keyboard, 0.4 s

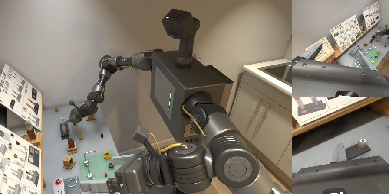R -494 877 1013, -84 52 -11, -13 0 99, 0. L -88 420 314, -88 42 23, 40 36 85, 110. Base. Camera 978, 2 55 84, 100 -3 0

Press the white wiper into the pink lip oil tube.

R> f8
